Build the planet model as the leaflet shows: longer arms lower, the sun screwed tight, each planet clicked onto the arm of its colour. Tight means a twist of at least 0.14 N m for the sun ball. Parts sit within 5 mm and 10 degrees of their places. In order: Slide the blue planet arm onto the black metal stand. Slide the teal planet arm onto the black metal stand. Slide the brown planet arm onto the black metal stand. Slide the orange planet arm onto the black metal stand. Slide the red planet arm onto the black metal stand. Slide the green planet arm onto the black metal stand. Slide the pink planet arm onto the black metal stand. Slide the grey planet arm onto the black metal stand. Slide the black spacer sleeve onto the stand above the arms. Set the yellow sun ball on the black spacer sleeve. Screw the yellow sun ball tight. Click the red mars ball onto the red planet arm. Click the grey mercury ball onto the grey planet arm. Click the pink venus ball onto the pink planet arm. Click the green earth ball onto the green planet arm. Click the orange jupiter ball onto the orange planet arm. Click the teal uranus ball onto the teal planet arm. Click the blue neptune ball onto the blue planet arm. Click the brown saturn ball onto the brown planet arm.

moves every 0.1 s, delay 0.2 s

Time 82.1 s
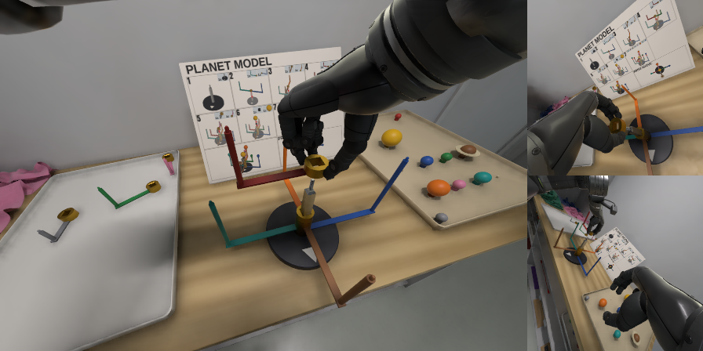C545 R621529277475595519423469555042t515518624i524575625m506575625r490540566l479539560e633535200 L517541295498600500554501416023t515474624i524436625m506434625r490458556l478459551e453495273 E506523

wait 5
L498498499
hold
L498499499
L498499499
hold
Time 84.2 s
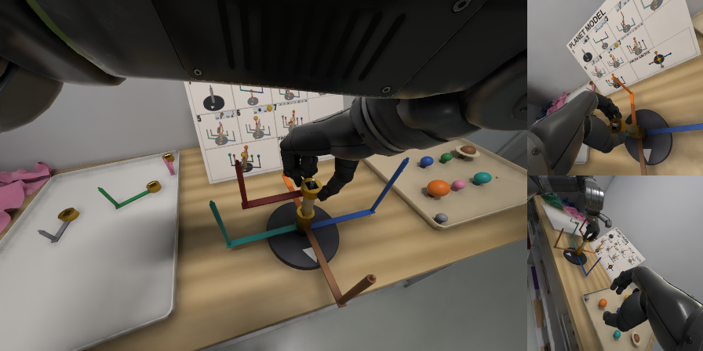C545 R621529277475595519423469555042t515518624i524575625m506575625r490540566l479539560e633535200 L517553295495600497556500417023t515474624i524436625m506434625r490458556l478459551e455499276 E506523

L499527499
L499525499
L499517499
L499510499
L499504499
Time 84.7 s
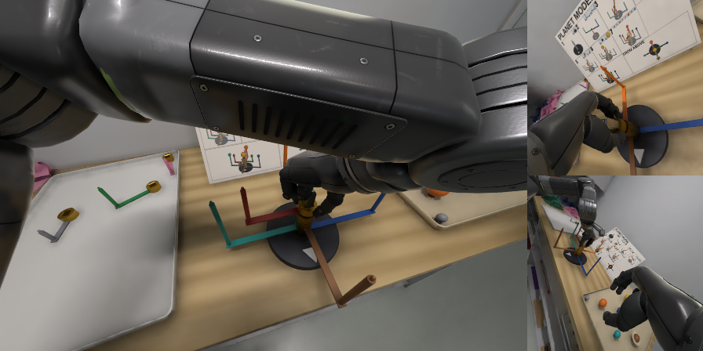C545 R621529277475595519423469555042t515518624i524575625m506575625r490540566l479539560e633535199 L517566295495600497556500417023t515474624i524436625m506434625r490458556l478459551e456504280 E506523

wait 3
Lt501487497i499506499m500507498
Lt501500500i500500501m500501500
Lt500501500i500499500m500499500
Lt500501500i500499500m500498500
Lt500501500i500498499m500498500
Lt500502500i500497500m500498500
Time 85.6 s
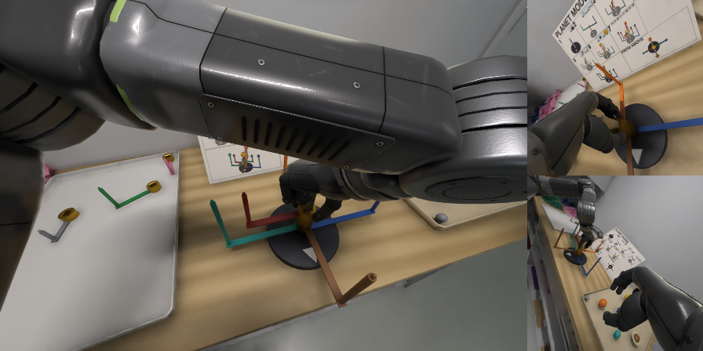C545 R621529277475595519423469555042t515518624i524575625m506575625r490540566l479539560e633535200 L518568296495600497556500417026t516475625i524435626m506433626r490458556l478459551e457506281 E506523

Lt500508500i500491500m500493500r500500503l500500502
Lt499506500r500501504l500501503
Li499494500r501503504l501502506
Lm500499499r500501505
Lr500501504l500500503
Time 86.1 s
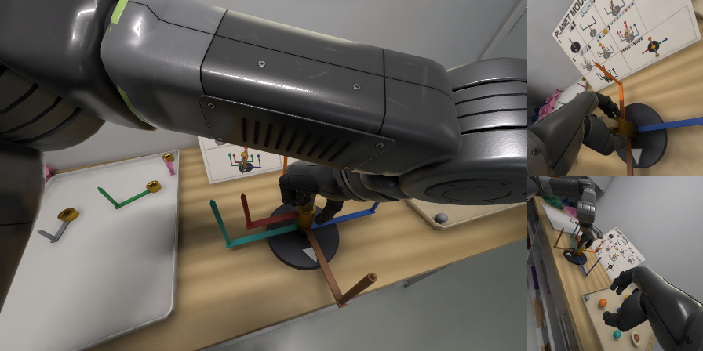C545 R621529277475595519423469555042t515518624i524575625m506575625r490540566l479539560e633535199 L517568295495600496556500417040t515482625i525427625m506426626r490458559l478459553e457506281 E506523

Lr500499503l500500502
L499494499t500499500r500500502l500500502
L499487499r500500502e502494495
L499475499e499488491
L498463499r500500501
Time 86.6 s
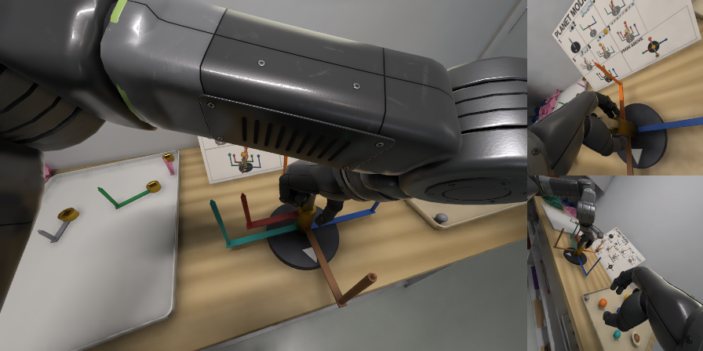C545 R621529277475595519423469555042t515518624i524575625m506575625r490540566l479539560e633535199 L517567295495600496556500417042t515482624i524425625m506425625r490460564l478461558e457505280 E506523

L494454501500499500500
L486450504500497500500
L472460509500494500500
L458478514500491499500
L448497517501489499500e460500502
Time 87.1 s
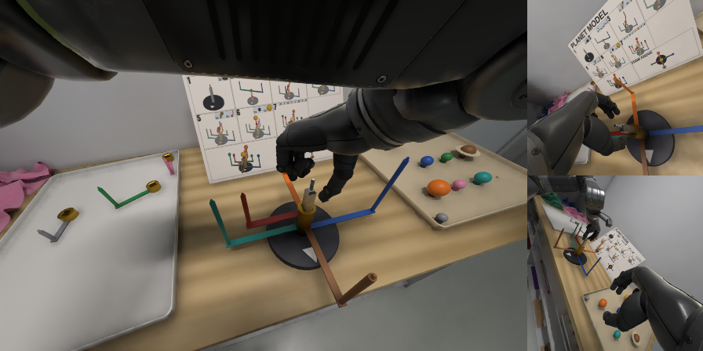C545 R621528277475595519423468555042t515518624i524575625m506575625r490540566l479539560e633535200 L515549296495600496558500418042t515482624i524425625m506425625r490460566l478461559e453498275 E506523

L446508518501489499500e459502501
L447511517501489500500e462498495
L447512517501488500500e462500494
L447512517501488500500e463505496
L447513518501488499500e462511499
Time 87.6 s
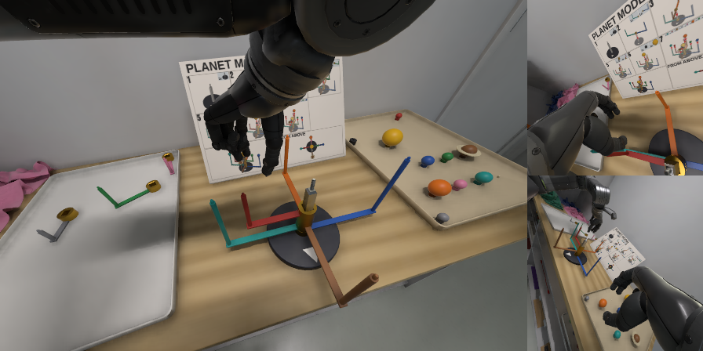C545 R621528277475595518423469555042t515518624i524575625m506575625r490540566l479539560e633535199 L492547305497600497571500429042t515482624i524425625m506425625r490460566l478461559e434497274 E506523

L447513518501489499500e464513499
L447513517501489500500e465513497
L446513517501489500500e467515496
L446513517501488500500e468516495
L447513518501488500500e470516495
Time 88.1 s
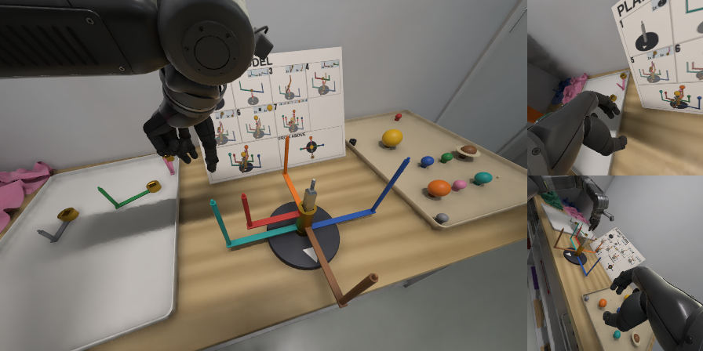C545 R622528277475595519423468555042t515518624i524575625m506575625r490540566l479539560e633535199 L466554314499600498583500445042t515482624i524425625m506425625r490460566l478461559e414502273 E506523

L447513518501489500500e473515494
L447514517501489500500
L448517516501489500500
L454520515501490500500
L461525513501491500500
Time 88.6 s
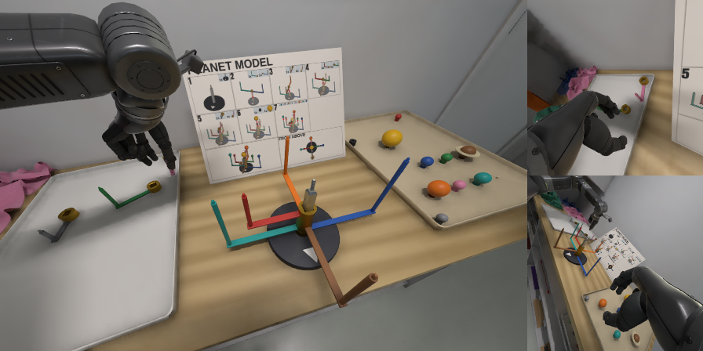C545 R622528277475595519423468555042t515518624i524575625m506575625r490540566l479539560e633535200 L440561324500600498593500462042t515482624i524425625m506425625r490460566l478461559e399510270 E506523

L472525508501494500500e490512499
L485522504
L494514501501499500500
hold
L499501499
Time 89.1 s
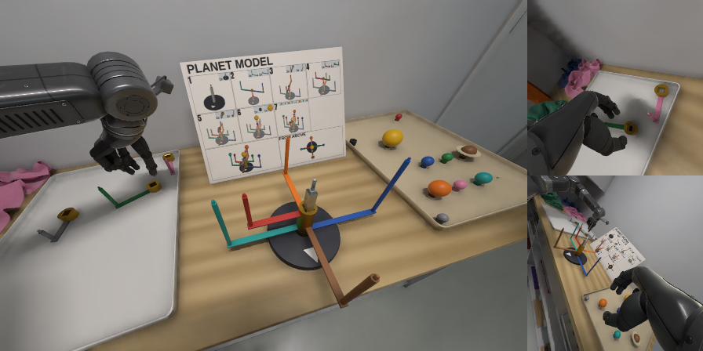C545 R622528277475595519423469555042t515518624i524575625m506575625r490540566l479539560e634535199 L423572330500600499597500475042t515482624i524425625m506425625r490460566l478461559e391517268 E506523

hold
hold
hold
L500507500
L500516500
L499523500500501501500
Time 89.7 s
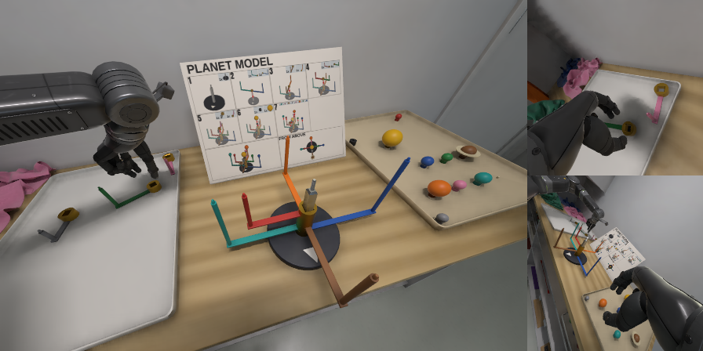C545 R622528277475595519423469555042t515518624i524575625m506575625r490540566l479539560e633535199 L423574330500600500597500475042t515482624i524425625m506425625r490460566l478461559e391518269 E506523

L499524500
L499519499
L499512499
L499505499
hold
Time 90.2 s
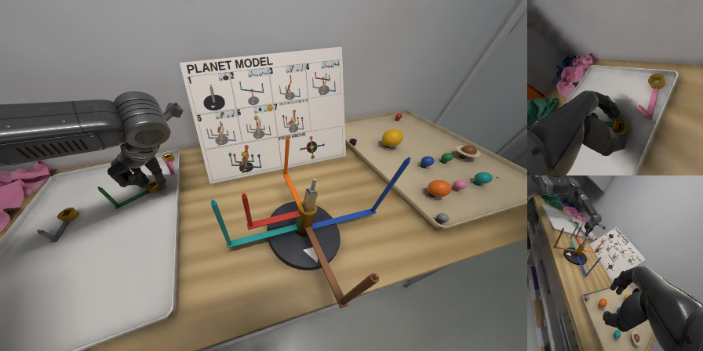C545 R622528277475595518423469555042t515518624i524575625m506575625r490540566l479539560e633535199 L423585330499600500597501474042t515482624i524425625m506425625r490460566l478461559e391522271 E506523

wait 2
Lt500495500i500505500m500504500
hold
Lt500495500i500505500m500504500
Lt500495500i500505500m500504500
Lt500496500i500505500m500504500
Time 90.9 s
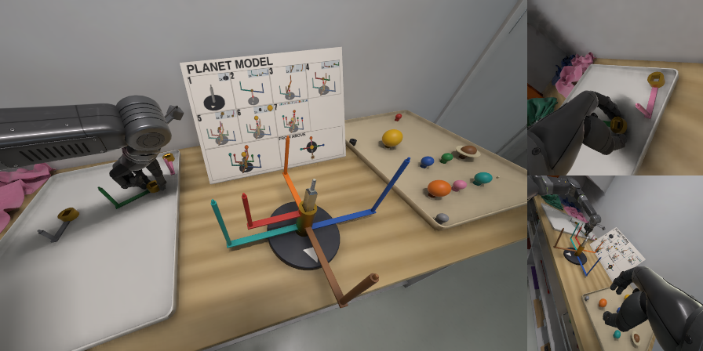C545 R622528277475595519423469555042t515518624i524575625m506575625r490540566l479539560e633535199 L423586330499600500597501474035t515478625i524429625m506428625r490460566l478461559e391523271 E506523

Lt500495500i500505500m500504500
Lt500500499i500500499m500504501
Lt500498499i500502499m499500500
Lt501488497i499506498m500504498r500500499l501500499
Lt502479494i499510498m500507496r500500497l501500497
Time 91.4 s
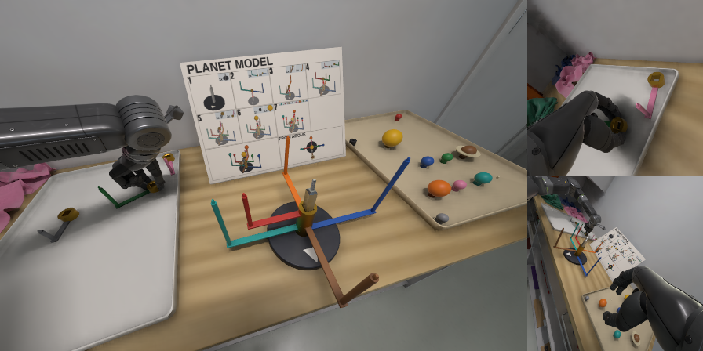C545 R622528277475595519423469555042t515518624i524575625m506575625r490540566l479539560e633535199 L423586330499600500597501474027t515475625i524433625m506433626r490460566l478461559e391523271 E506523

Lt502476493i498512497m500510496
Lr500500497
L499495499r500500497l500500498
L499488499l500500498
L499475499r500500497l500499498e503488496
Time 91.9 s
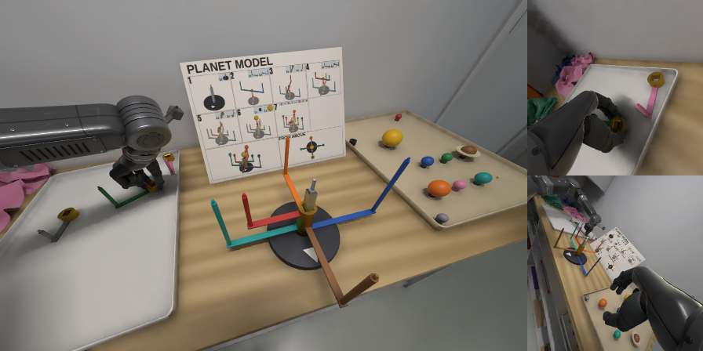C545 R622528277475595519423469555042t515518624i524575625m506575625r490540566l479539560e633535199 L423586330499600500597501474024t515472624i524433625m506433625r490460562l479460556e391523271 E506523

L500462499
L500450500t503477492i499513496m500511496r500499497l500499498
L500444500t503476492i498514496l500499498
L499439499i498514496l500499498e508478492
L499439499r500499499l500499498e511476492
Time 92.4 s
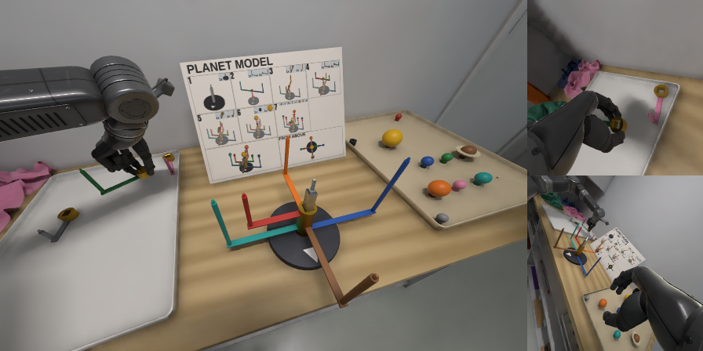C545 R622528277475595519423469555042t515518624i524575625m506575625r490540566l479539560e633535199 L423569330499600500597501474024t515472624i524434625m507433625r490459558l478459553e391517269 E506523

L504440497500505500500e511477492
L511444495500512500500e509480491
L519456492500522500500r499499499e504485490
L526474490500530500500e498492490
L530490488500534500500e492499490
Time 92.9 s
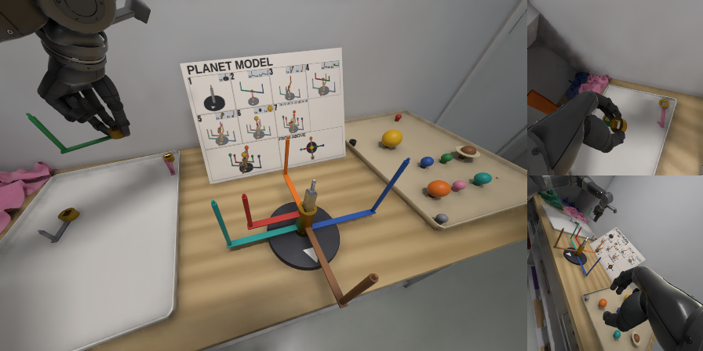C545 R622529277475595519423469555042t515518624i524575625m506575625r490540566l479539560e633536199 L426541329500600500593500464024t515472624i524434625m507433625r490458557l478458551e395507264 E506523

L531497488500535500500
L531499487500536500500
L531499487500535500500e489513501
L531499487500535499500e490516504
L531499488500536499500e492519509
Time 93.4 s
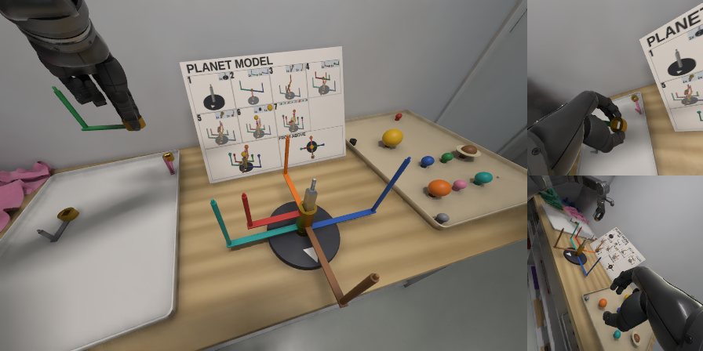C545 R622528277475595518423469555042t515518624i524575625m506575625r490540566l479539560e633535199 L442536323499600500557501418024t515472624i524434625m507433625r490458556l478458551e392506260 E506523

L531499488500536499500e494517508
L531499488500535499500e496512506
L532500487500535500500e498509505
L532498487500536500500e500507506
L531499487500536499500e502508508
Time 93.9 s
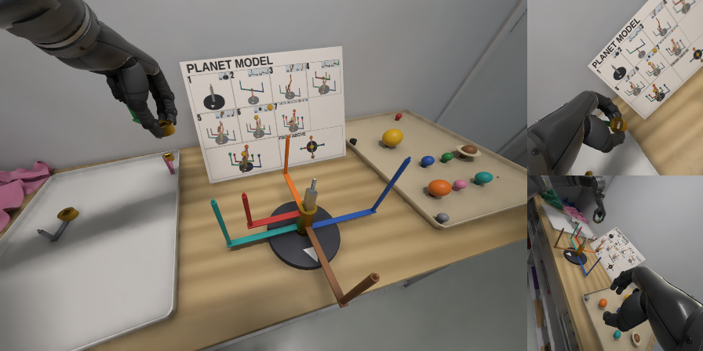C545 R622528277475595518423469555042t515518624i524575625m506575625r490540566l479539560e633535199 L458536317499600500499500400024t515472624i524434625m507433625r490458556l478458551e389513263 E506523

L531499488499536499500e503509510
L531499488500535499500e507507512
L531499488500535499500
L532498487500536499500
L531499487500535500500
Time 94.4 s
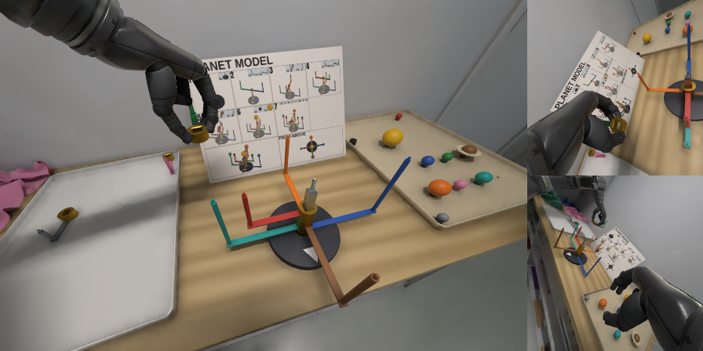C545 R622528277475595518423469555042t515518624i524575625m506575625r490540566l479539560e633535199 L474536311499600501441500419024t515472624i524434625m507433625r490458556l478458551e390516267 E506523

L531499488500536500500
L531499488499535500500e522507521
L531499488499535499500e527506522
L531499487500536499500e530506522
L531499487500536499500
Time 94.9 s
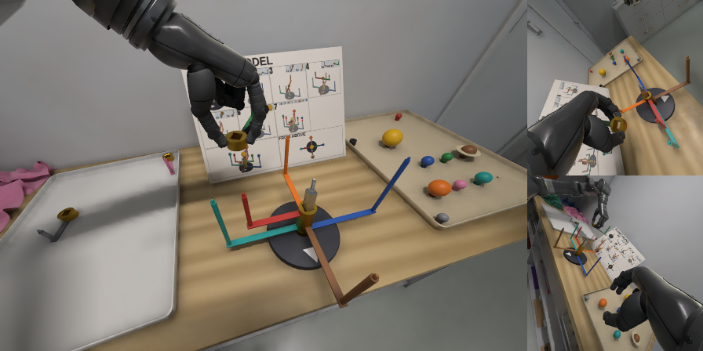C545 R622528277475595518423469555042t515518624i524575625m506575625r490540566l479539560e633535199 L490536305499600501405500469024t515472624i524434625m507433625r490458556l478458551e399520276 E506523

L531498487500536500500
L532499487500536500500
L532499488500535499500
L530501488500534499500e547504514
L528504488500533499500
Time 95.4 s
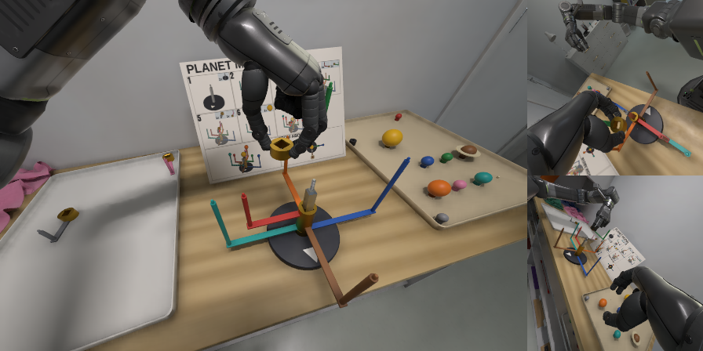C545 R622528277475595519423469555042t515518624i524575625m506575625r490540566l479539560e633535199 L506536299500600501405500530024t515472624i524434625m507433625r490458556l478458551e417523287 E506523

L521508491500525500500
L512513494500515500500
L503512498
L499507499
L499501499t504476492m499512495r500499499
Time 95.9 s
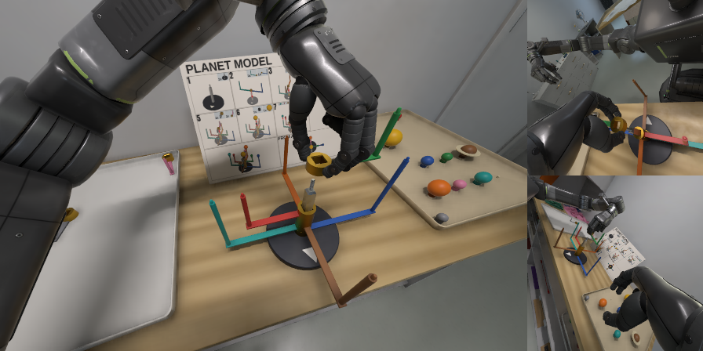C545 R621528277475595519423468555042t515518624i524575625m506575625r490540566l479539560e633535199 L517540295501600500426501567024t515472624i524434625m507433625r490458556l478458551e436527292 E506523

hold
hold
hold
hold
L498505499
